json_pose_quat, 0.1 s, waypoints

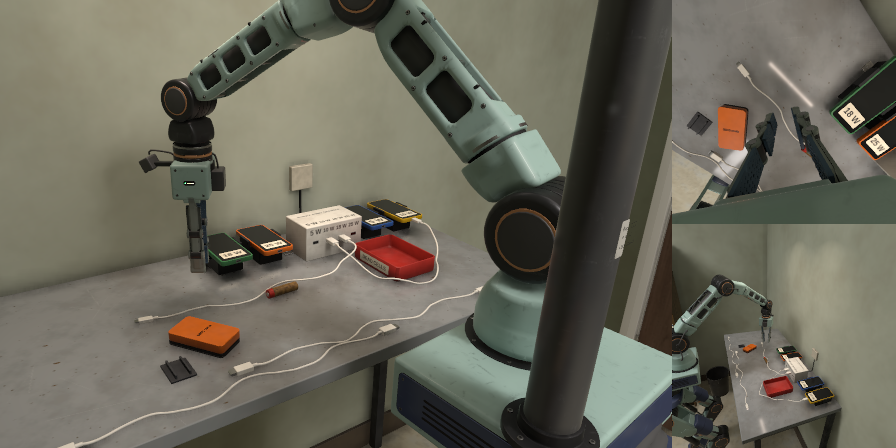R 577 170 897, 1 0 -100, 81 -58 1, 28. Base. Camera -269 574 1316, 71 -61 -36, -64 -77 3
{"arm": {"position": [0.577, 0.170, 0.897], "rotation": [0.002, 0.890, 0.456, 0.003], "gripper": 0.028}, "base": [0.000, 0.000, 0.000]}

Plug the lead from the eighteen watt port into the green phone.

{"arm": {"position": [0.578, 0.201, 0.895], "rotation": [-0.001, 0.870, 0.493, 0.004]}, "base": [0.000, -0.001, 0.000]}
